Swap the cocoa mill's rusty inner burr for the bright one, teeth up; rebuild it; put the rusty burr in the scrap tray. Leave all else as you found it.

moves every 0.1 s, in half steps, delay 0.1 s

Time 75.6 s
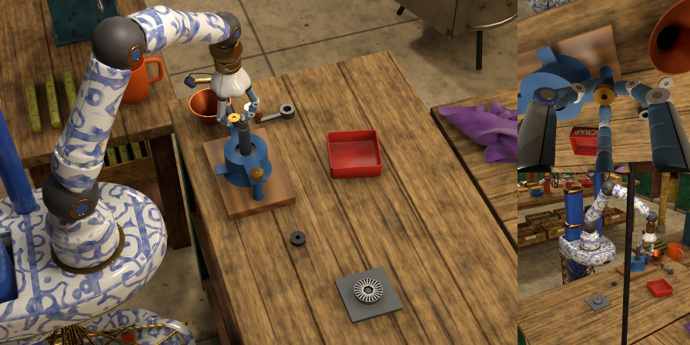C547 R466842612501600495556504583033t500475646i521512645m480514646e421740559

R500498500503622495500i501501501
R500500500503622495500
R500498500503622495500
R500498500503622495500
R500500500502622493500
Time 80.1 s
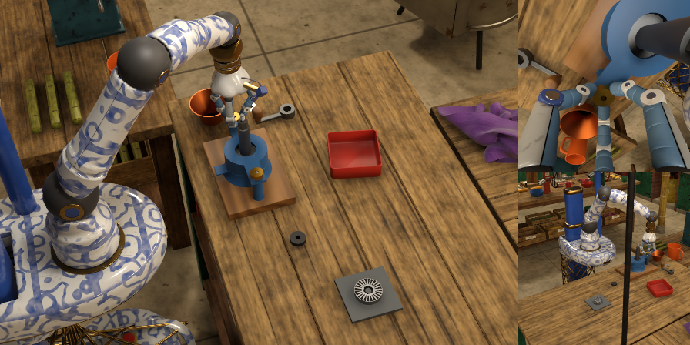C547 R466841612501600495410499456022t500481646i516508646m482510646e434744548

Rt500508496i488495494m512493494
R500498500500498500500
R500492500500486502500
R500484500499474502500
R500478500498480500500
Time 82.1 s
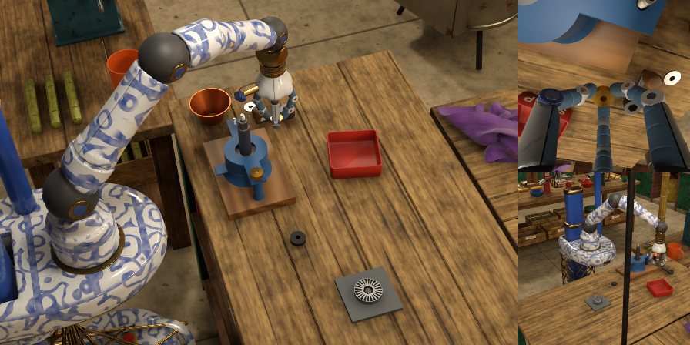C547 R491851618500600499508501600022t500481645i516509645m482510646e440755565

R538556511502600500500
R531554507504578499500
R517542504502546500500
R506528500501518498500
R500512500500504498500t499509496i486493493m516493492
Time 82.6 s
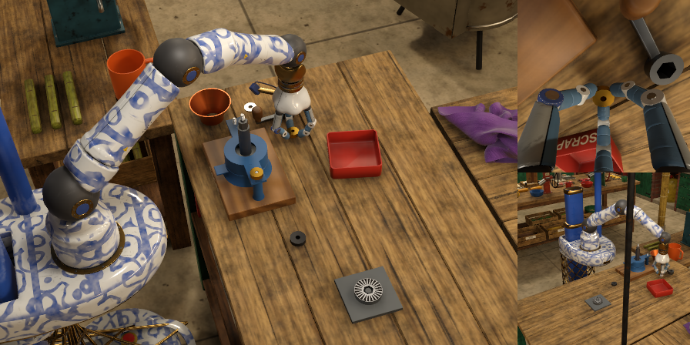C547 R500865621499600500577501564022t500481645i516509645m482510646e445765573

Rt499507497i489495495m513494494
Rt499507497
Rt499508497
R500502500t499506498i491496496m510496496
Rt500502499i497499499m503499499
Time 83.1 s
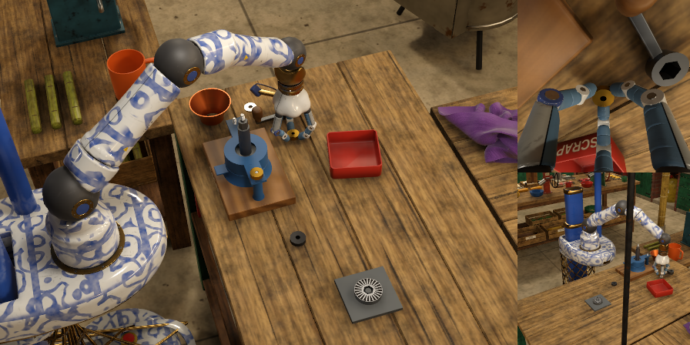C547 R500866621500600500578500563023t500481645i516509646m482510646e445766574

Rt500499500i501500500m499500500
Ri501501500m499501500
Rt500498500i501501500m499501500
Rt500498500i502501500m499501500
hold
Rm499501500
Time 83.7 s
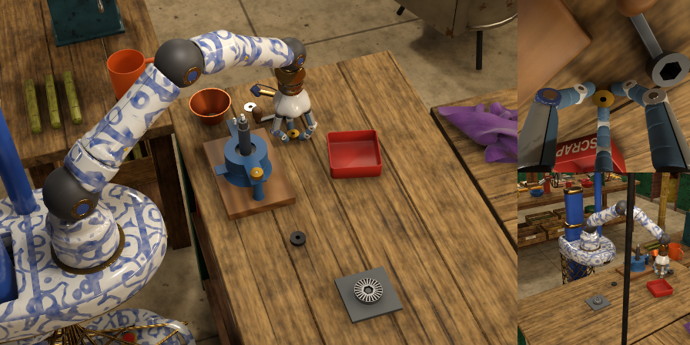C547 R500866621500600500578500563028t500478646i518510646m480511646e445766574

R500496500
R500486500
R499472496500504500500t500498500i503502500m499501500
R493454481502524500500t500497500
R486442462502550501500i503502500m499501500
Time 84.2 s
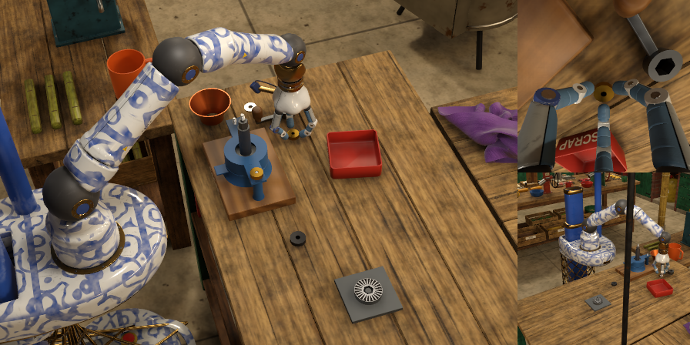C547 R499863620500600500580500561032t500476646i521511646m479513646e444765573

R478432444502580501500t500498501i501502501
R473432433500602502500
R473438433501614504500
R477448440501618504500
R480454445501618504500
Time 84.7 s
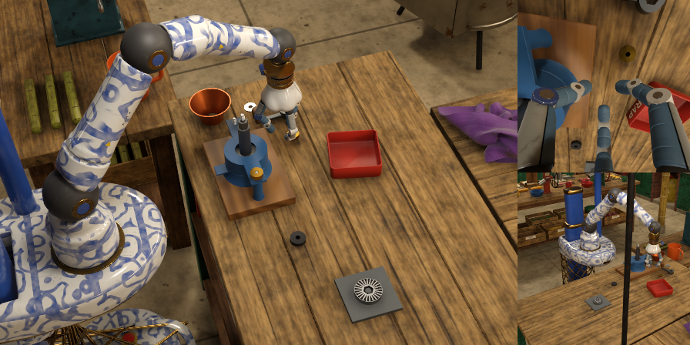C547 R493846605500600502598501481036t500473647i523513647m478513646e433749565

R479458448501618504500
R481462447501618506500
R481464447501620506500
R478464444500620506500
R476464438500618506500
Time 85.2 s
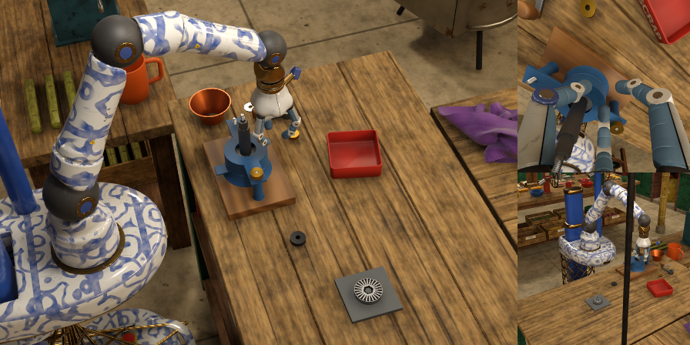C547 R488836591499600504528504404036t500473647i523513647m478513646e421740560

R474466430500618506500
R470470423500612506500
R471488425499594504500
R476510436499572504500
R486526460499550504500
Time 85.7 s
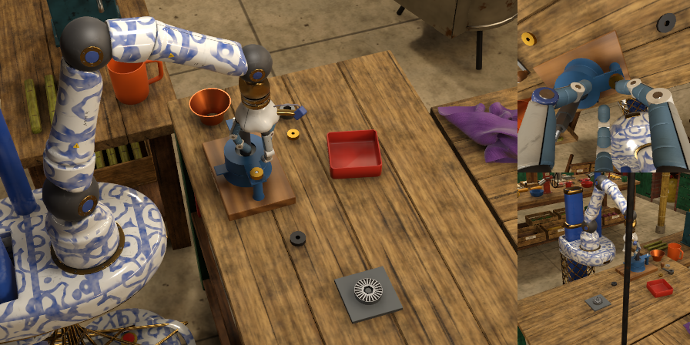C547 R481830572499600505437503422036t500473647i523513647m478513646e410734551

R493532481499534502500
R499522494498516500500
R500508498
R500500500500500500500
hold
R500502500
R499518502
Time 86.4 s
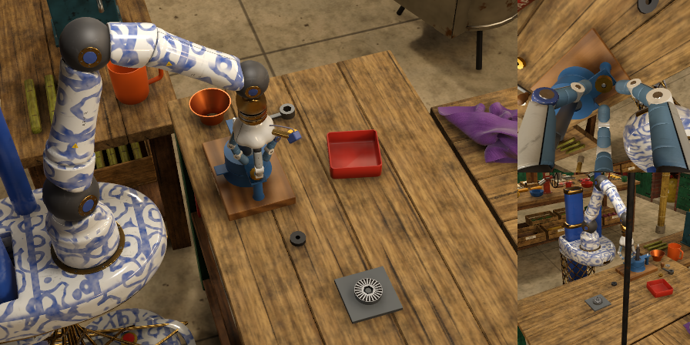C547 R479835568498600505422502437036t500473647i523513647m478513646e410733550

R497536503498498500500t500503500i497498500m501499501
R499538502t500506500i495497500m503498501
R500532500i495497500m504498500
R500518500t500505500i496497500m505497500
Rt500503499i496497499m504497499
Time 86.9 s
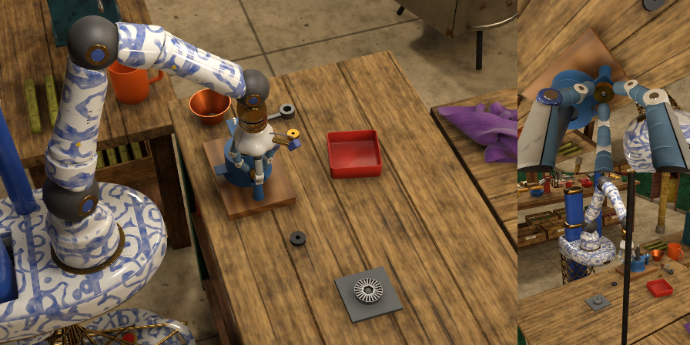C547 R479842569498600504423501437028t500478647i519511647m480512647e413735553

Rt500507497i491494495m508495496
Rt500510495i486492492m513492493
R500500500502492500500
R500498500501450498500t500511495i486492493m513492493
R500498500501406496500i486491492
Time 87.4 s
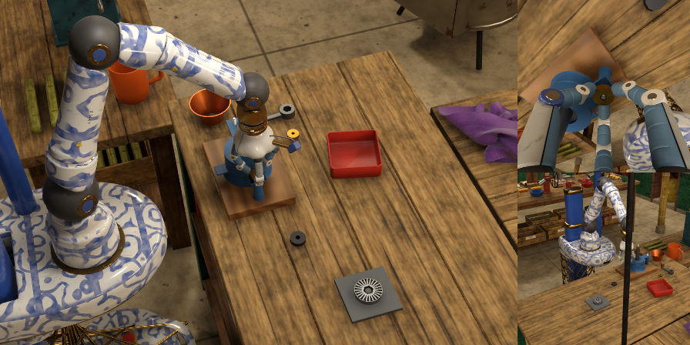C547 R479843569498600505424502435023t500480646i516510646m483510646e413735553

R500498502500382494500i487490493m514493493
R498498500500378494500t500513494i485489491m516492492
R498498500503378495500t500514493i484488490m518491490
R500498500503378495500
R500498500500378494500i483488490m516490491
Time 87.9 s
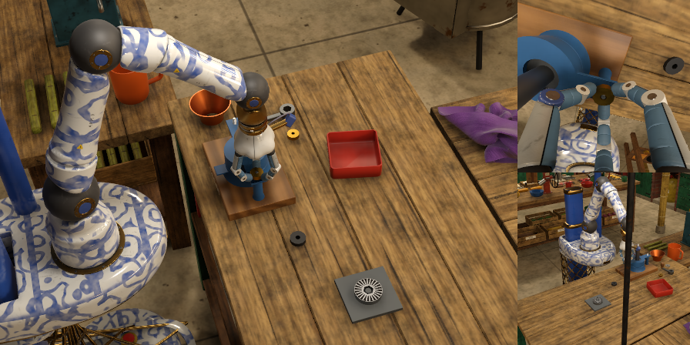C547 R479843569498600504513505401023t500481646i516510646m483510646e414735550

R500498500500378494500
R500498500503376495500
R500498500503378495500
R500498500502378493500
R498498500502378493500
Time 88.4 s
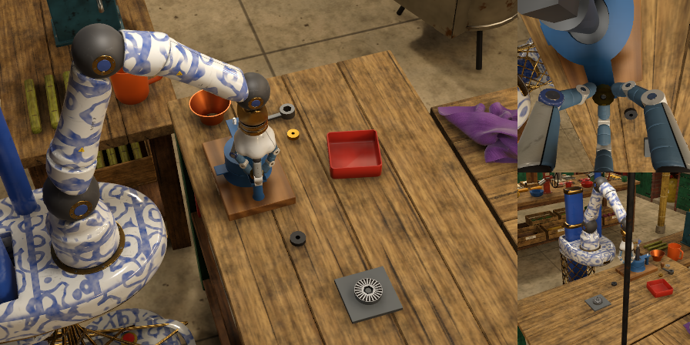C547 R479843569498600505595503469023t500481646i516510646m483510646e415734546

R500498500500376494500
R500498500500376494500
R500498500502378493500i483487489
R500498498503378495500
R500498498501378496500
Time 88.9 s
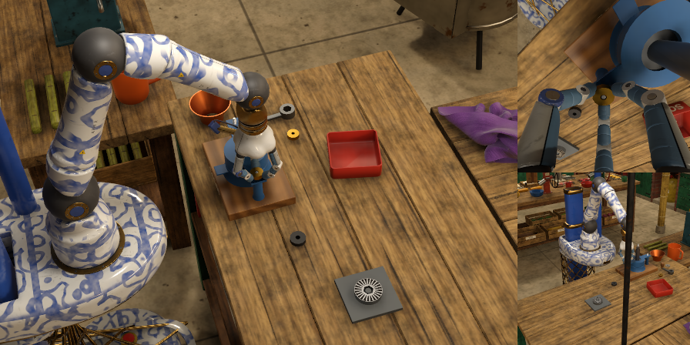C547 R479843569498600504569498572023t500481646i516510646m483510646e416734543

R500498500500378494500
R500498500502378493500
R500498500503378495500
R500498500501378496500
R500498500500378494500t500510496i487490493m512492494
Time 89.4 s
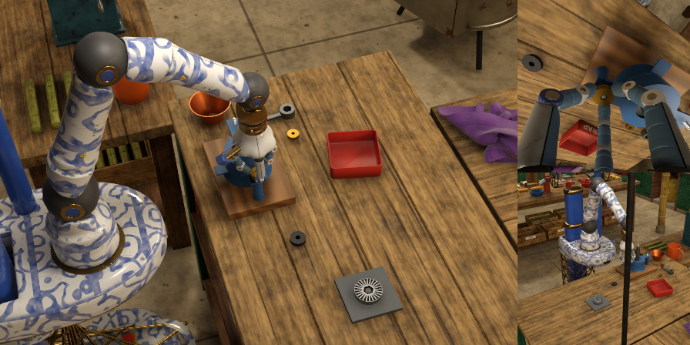C547 R478843569498600505465495594023t500481646i517510646m483510646e417734541

R500498500502378493500t500504499i495496498m504497498
R500498500503394495500t500499500i501500500m499500500
R500500500502476500500i501501500m499501500
R500500500499566504500t500498499i501501499m499501499
R500500500499614504500i502501499m499501499
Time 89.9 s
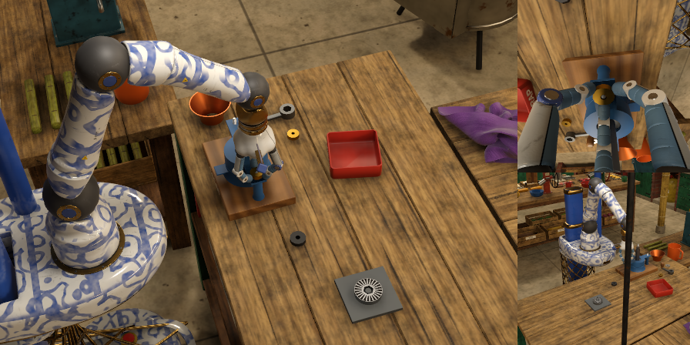C547 R479843569498600505407496537027t500479646i518511647m482511646e418734538

R500500500499622504500t500497500m498501500
R500498500500622506500i502501500m498501500
R500498500500622506500t500499500i502501500
R500500500498622507500t500499500m498500500
R500500500498622507500t500499501i502501501m498500501
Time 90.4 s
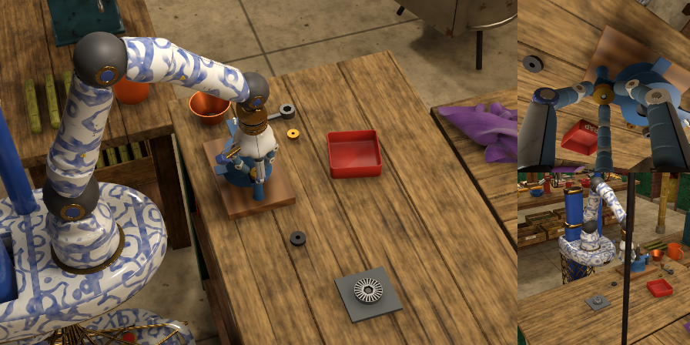C547 R479842569498600505489495599032t500476646i521512646m480513646e417734541

R500500500500622506500
R500500500500622506500t500499500i501500500
R500500498500622506500t500499500
R500500500500622506500
R500498500497622505500
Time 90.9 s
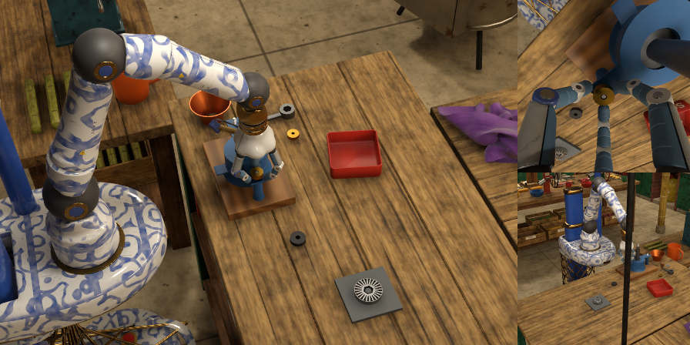C547 R479843569498600505585499553035t500474646i522513646m478513647e416734544

R500500500498624507500
R500500500500624506500
R500500500499622504500
R500500500499622504500
R500500500500622506500
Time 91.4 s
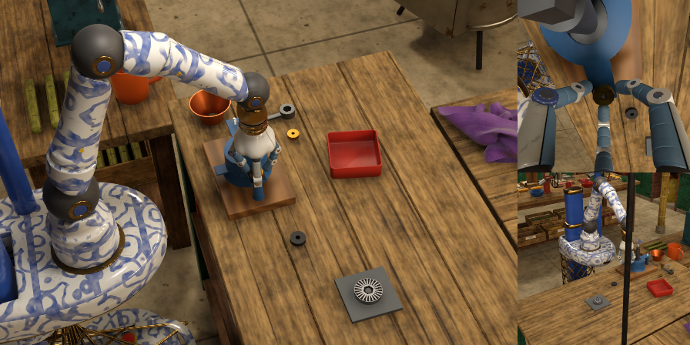C547 R479843569498600505585504447036t500474646i522513646m478513647e415734546

R500500500500622506500
R500498500498622507500t500503500i498499500m503499500
R498500500498622507500t500505500i496498500m504497500
R500500500499622504500t500505500m504497500
R500500500499622504500t500505500i496498500m504497500e493502520
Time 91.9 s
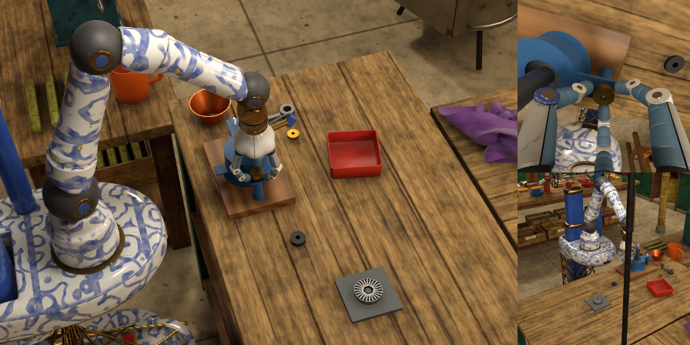C547 R479843569498600504489504401031t500477647i521512646m480512647e414735550

R500498500499606504500t500501500i499499500m502499500
R500500500499524502500t500506497i493496497m508495496
R500500498500434498500t500511494i485492492m514492492
R500500498500386494500t500515493i482490490m518490490
R500498498502376493500m518492490
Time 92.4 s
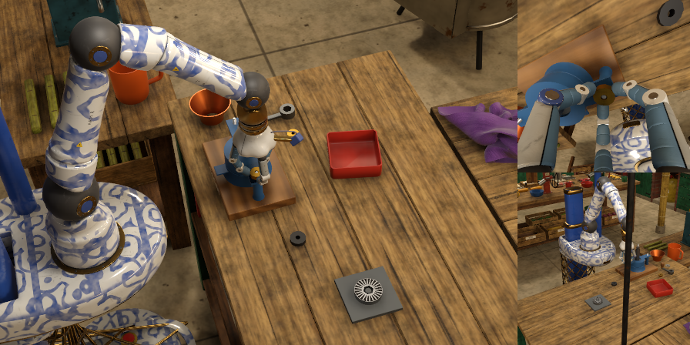C547 R479843569498600504448503414024t500480646i517510646m482508646e414735552

R500498498503376495500t500513494i485490491m518493491
R500498500500378494500i485489491m518494491
R500498500500378494500
R502498500502378493500
R502498500503378495500
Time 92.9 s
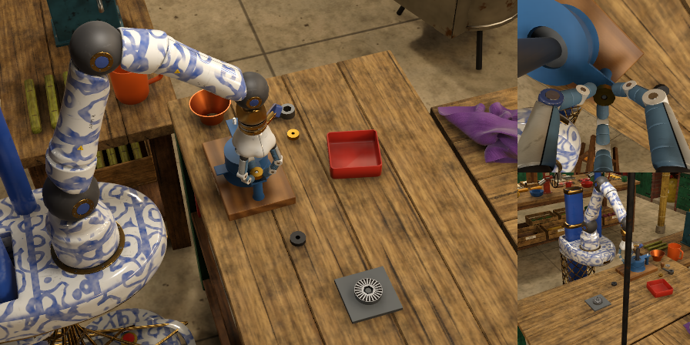C547 R478843569498600504555504417023t500481646i517510646m483508646e414734548

R502498500500378494500
R502498500500376494500
R500498500502376493500
R500498500503378495500m518495492
R500498502503378495500
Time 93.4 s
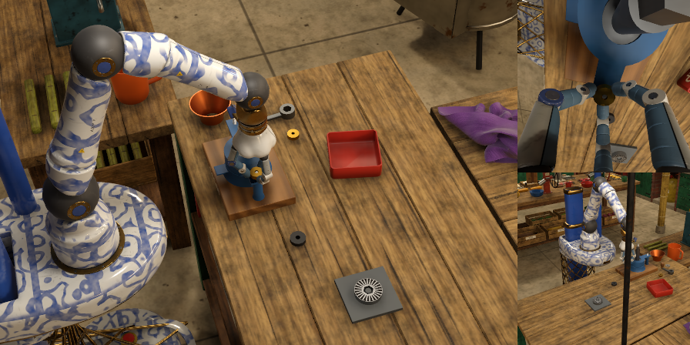C547 R478843569498600504599501513023t500481646i517510646m483508645e416734545

R500498502500378494500
R500498502502378493500
R500498502502378493500
R500498502500378494500
R499498502500378494500i483489490
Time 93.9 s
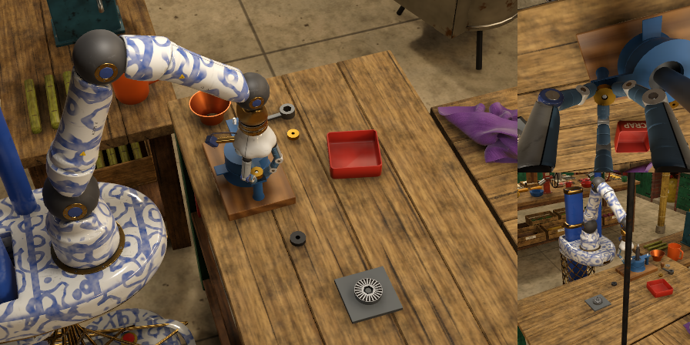C547 R479843569498600505532496595023t500481645i518510646m483509646e417734542

R498498500501378496500
R498498500503376495500
R498498500503376495500t500509496i487491493m514496494
R498498500501378496500t500503499i496497498m505498498
R498500500501386496500t500499500i501500500m499500500
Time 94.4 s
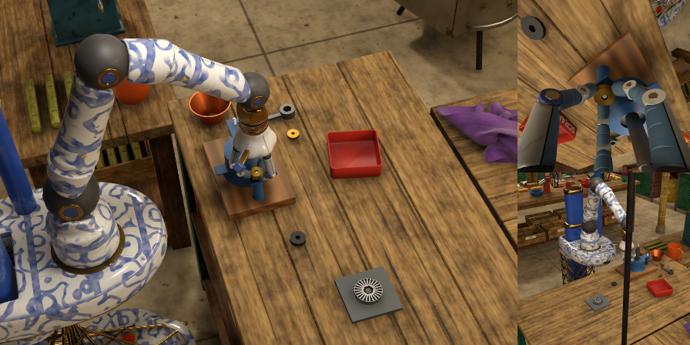C547 R479843569498600505428496569023t500481645i518510646m483509646e418734539

R498500499501426496500t500499500i501500500m499501500
Rt500499500i502501500m499502500
R498500500500496500500t500498500i502501500m499502500
R500500500t500497499i502501500m499502499
hold
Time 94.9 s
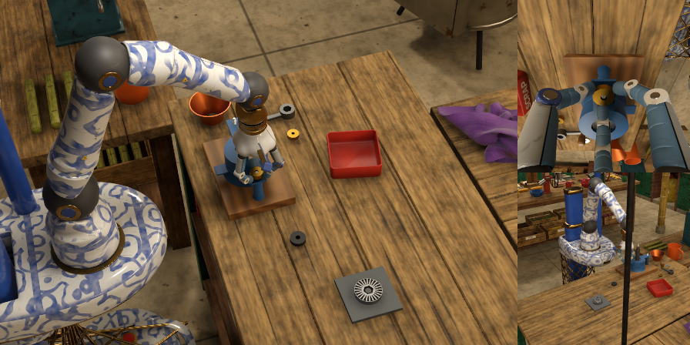C547 R479843569498600504402498522029t500478646i520511646m480510647e418734538

R500498500500508500500t500499500i501501500m498502500
R500500500500550502500t500499501i501501500
R500500500499596504500t500499501i501501500
R500500500500618506500t500498501
R500498500500620506500i501500500
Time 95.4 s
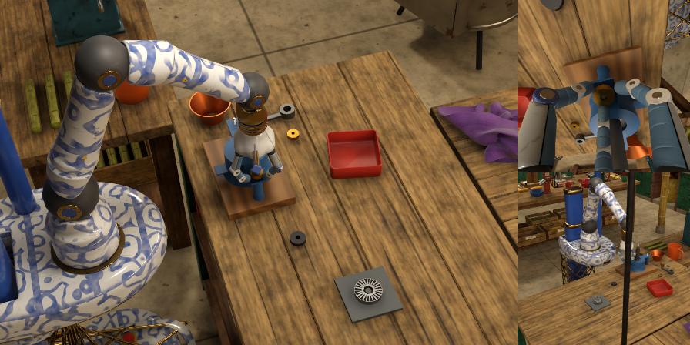C547 R479843569498600504416496554034t500475646i521513646m478512646e418734539

R500498500500622506500
R500500500498622507500
R500500500498622507500
R500500500500622506500
R500500500499622504500
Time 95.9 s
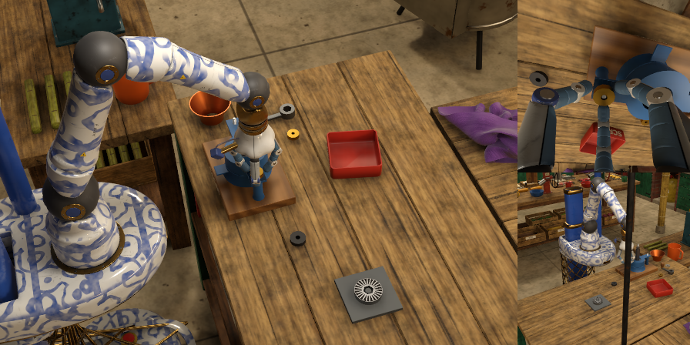C547 R479843569498600504511496599035t500474647i522513646m478512646e417734541

R500500500498622507500
R500498500500622506500
R500498500500622506500
R500500500500622506500
R500500500498622507500
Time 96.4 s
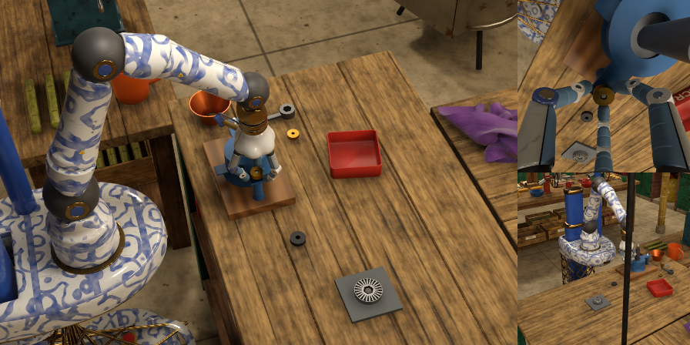C547 R479842569498600505594500533035t500474647i522513646m478513646e416734544

R500500500498622507500
R500500500499622504500
R500500500499624504500
R498498500500622506500
R500500500498622507500
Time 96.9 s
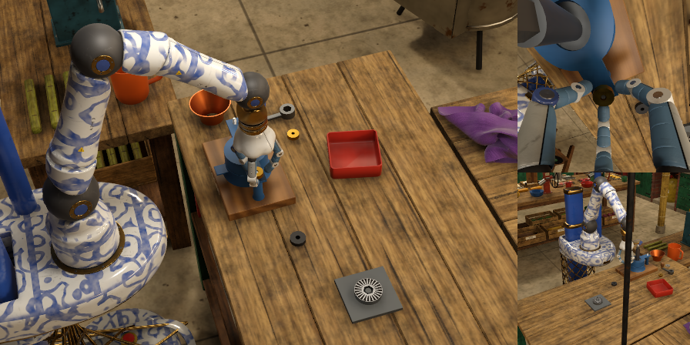C547 R479843569498600505571505429035t500474647i522513646m478513646e415734547

R500500500498622507500t500503500i498499500m502499500
R500500500499622504500t500505500i496498500m504498500
R500500500499622504500t500505500
R500500500500622506500t500505500i496498500m504498500e493502520
R500500500500606506500t500502499i498499499m503498499
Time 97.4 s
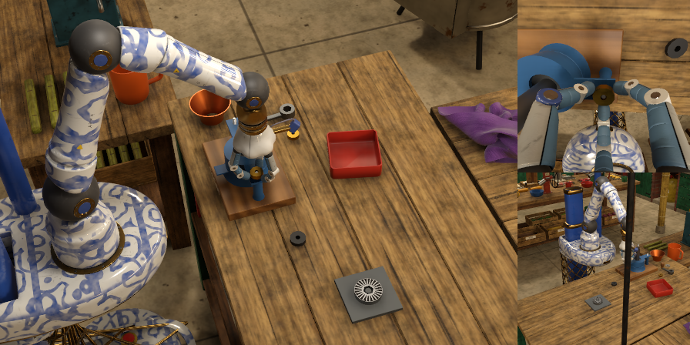C547 R479843569498600505467504406028t500478647i519511646m481511647e414734550

R498498500498522500500t500507496i491495495m509494495
R500498498499434496500t500512494i483492491m516490491
R500498500501388496500t500514493i481491490m517490490
R500498500503378495500i483492491
R498498500502378493500t500513494
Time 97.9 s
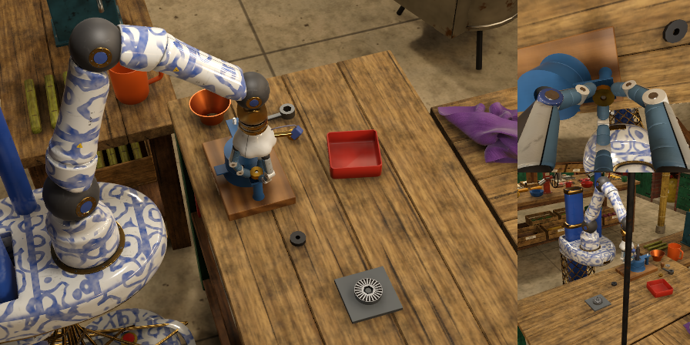C547 R479843569498600504469503405023t500481646i517509645m483509646e414735551

R498496499502376493500
R500498498500376494500
R500498498500378494500
R500496498502378493500
R500498498503378495500
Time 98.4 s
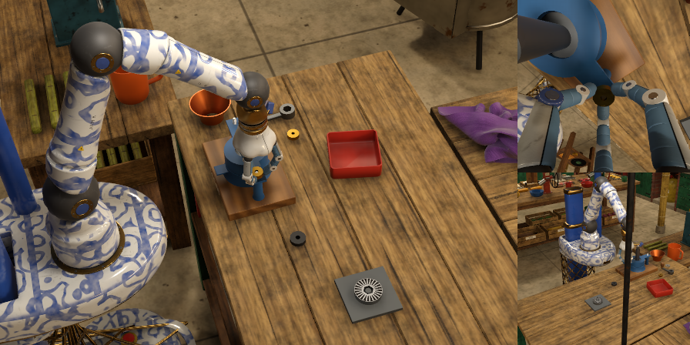C547 R479843569498600504572504431023t500481645i517510645m483509645e415734548

R500498500500378494500
R500498500500378494500
R500498500502378493500
R502498500503378495500
R502498500500378494500i484491491m518492491
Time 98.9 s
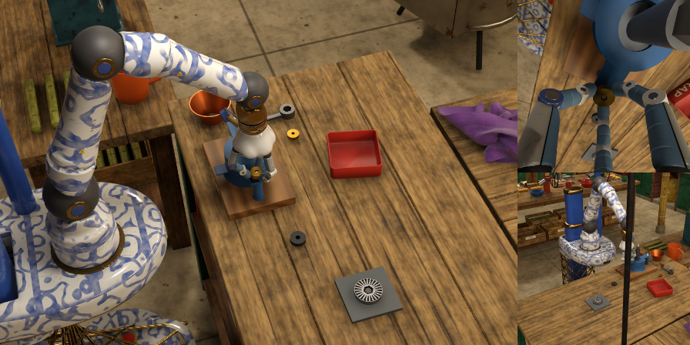C547 R478843569498600504594500535023t500481645i517510645m483509645e416734544

R502498500500376494500
R500498500503376495500
R500498500503378495500
R500498500502378493500
R500498500502378493500
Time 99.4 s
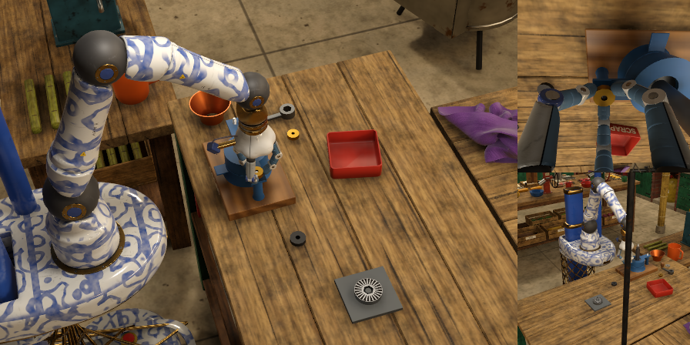C547 R478843569498600504509496599023t500481645i518509646m483510645e417734542

R500498500500378494500
R500498502501378496500t500509496i487494493m514493493
R500498500501376496500t500503499i495498498m505498498
R500498500503394495500t500499500i501500500m499500500
R498498500501478498500t500499500i501500500m499501500
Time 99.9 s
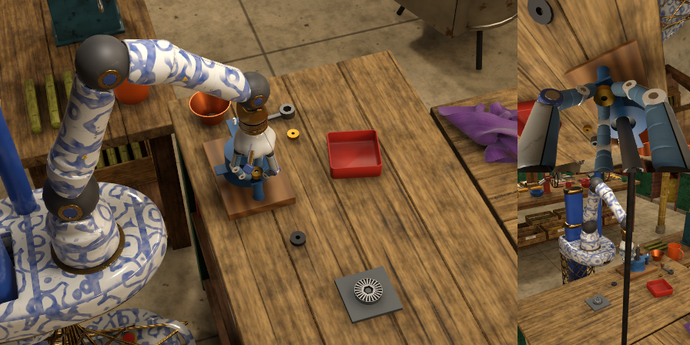C547 R479842569498600504414496552024t500481645i518510646m483510646e418734539

R498500500499566502500t500498500i502500500m499501500
R498500500500612506500t500498500i502501500m499501500
R500500500500622506500
R500500500500624506500
R500498502500622506500
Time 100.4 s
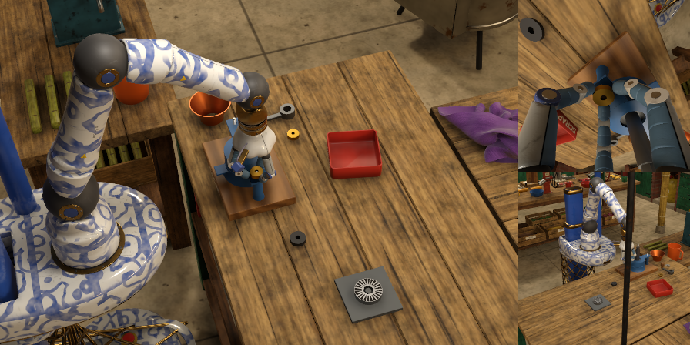C547 R478842569498600505447495585030t500477646i521511646m480512646e417734540

R500498500500622506500t500498500i501501500m498501500
R500500500498622507500i501502500
R500500500498624507500
R500500500500622506500t500498500m499500500
R500498498499622504500m499500500
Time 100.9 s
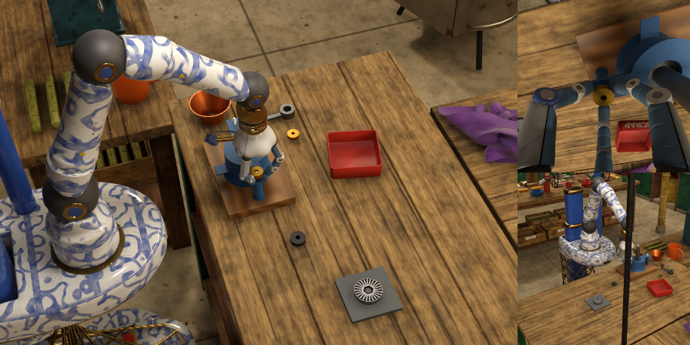C547 R478842569498600504553497584033t500476646i522512646m479513646e416734543

R500500498500622506500t500499501
R500500500500622506500
R502500500498622507500
R500498500498624507500
R500500500500624506500i501500501
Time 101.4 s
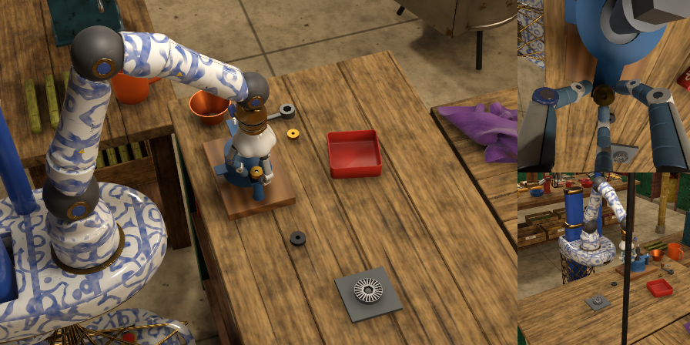C547 R479842569498600505599502489035t500474647i522513646m478513646e415734545

R500500500499622504500
R500500500499622504500
R500500500498622507500
R500500500500622506500
R498500500500622506500
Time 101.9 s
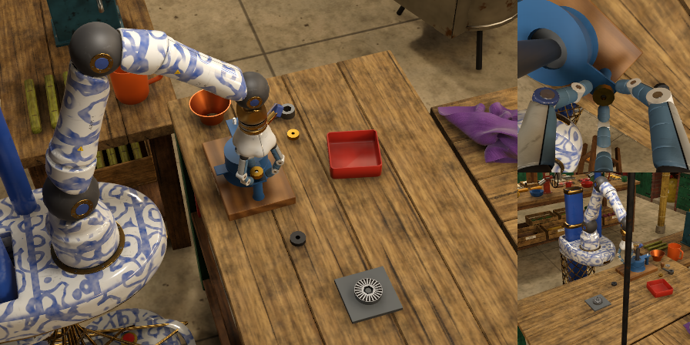C547 R479842569498600505533505406036t500474647i523513647m478513646e415734548

R498498500500622506500t500503500i497498500m502499500e492502518
R500500500498622507500t500505500i495497500m504498500
R500500502497614505500t500505500i495497500
R500498500499572502500t500505500i495498500m504498500
Rt500503499i496498498m503498499
